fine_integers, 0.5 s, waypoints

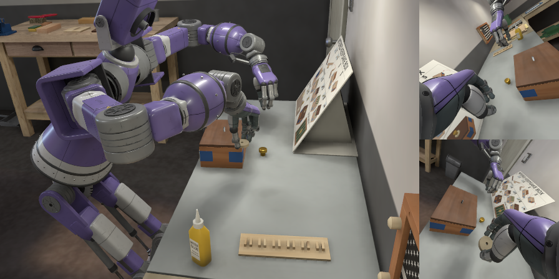R 443 -66 995, 1 0 -100, 39 92 0, 32, tips 15 21 125, 24 68 125, 6 68 125, -10 41 62. L 477 239 973, 8 -15 -99, -49 85 -17, 14, tips 15 -32 125, 24 -61 125, 7 -61 125, -10 -40 66. Base. Camera 587 -1032 1507, -21 86 -46, 98 21 -6
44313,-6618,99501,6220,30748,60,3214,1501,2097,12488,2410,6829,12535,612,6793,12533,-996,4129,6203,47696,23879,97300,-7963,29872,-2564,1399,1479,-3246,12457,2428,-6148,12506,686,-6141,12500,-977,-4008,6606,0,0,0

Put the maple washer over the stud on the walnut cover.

38680,4454,99599,4436,31066,38,1685,1581,2645,12338,2368,6528,12472,610,6662,12508,-995,4129,6215,47674,23875,97282,-7963,29870,-2573,1401,1477,-3252,12457,2427,-6152,12505,684,-6146,12498,-975,-4008,6615,-3,0,0
